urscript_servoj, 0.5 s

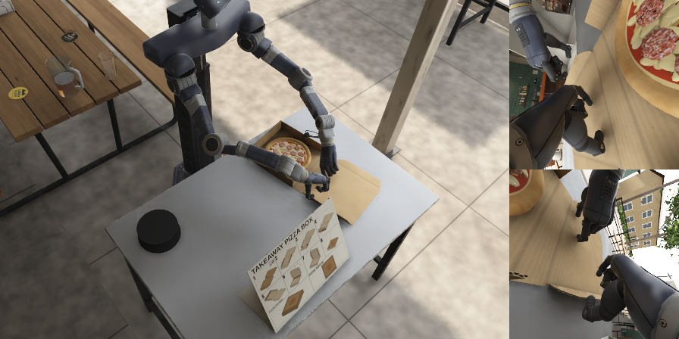R joints 10 65 -48 37 69 -46 -75, 751 -80 900, 51 -8 -86, 31 94 10, 27, tips 17 18 106, 16 76 108, 6 44 74, -10 40 66, -21 39 60. L joints 18 60 -66 51 60 -42 -56, 707 81 857, 48 18 -86, -36 93 -1, 36, tips 14 -12 112, 15 -82 113, 6 -44 74, -10 -40 66, -21 -39 60. Torso joints 575. Base. Camera 1209 -1070 2389, -39 48 -79, 74 67 4
servoj([0.1827, 1.1271, -0.8437, 0.6418, 1.2103, -0.7959, -1.3175]) # right
rq_move(184) # right
set_thumb([0.017, 0.018, 0.106]) # right
set_index([0.016, 0.076, 0.108]) # right
set_middle([0.006, 0.044, 0.074]) # right
set_ring([-0.010, 0.040, 0.066]) # right
set_little([-0.021, 0.039, 0.060]) # right
servoj([0.3103, 1.0526, -1.1476, 0.8907, 1.0544, -0.7251, -0.9717]) # left
rq_move(159) # left
set_thumb([0.014, -0.012, 0.112]) # left
set_index([0.015, -0.082, 0.113]) # left
set_middle([0.006, -0.044, 0.074]) # left
set_ring([-0.010, -0.040, 0.066]) # left
set_little([-0.021, -0.039, 0.060]) # left
set_torso([0.575])
set_base([0.000, 0.000, 0.0000])

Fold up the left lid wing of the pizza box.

servoj([0.2607, 1.0882, -0.9523, 0.9560, 1.1263, -0.9405, -1.0719]) # right
rq_move(193) # right
set_thumb([0.016, 0.021, 0.106]) # right
set_index([0.016, 0.073, 0.107]) # right
set_little([-0.021, 0.039, 0.059]) # right
servoj([0.4015, 1.0586, -1.0674, 0.9099, 1.1782, -0.7687, -1.1141]) # left
rq_move(207) # left
set_thumb([0.017, -0.027, 0.109]) # left
set_index([0.017, -0.066, 0.109]) # left
set_middle([0.006, -0.044, 0.071]) # left
set_ring([-0.010, -0.040, 0.063]) # left
set_little([-0.020, -0.039, 0.057]) # left
set_base([0.000, 0.000, -0.0014])
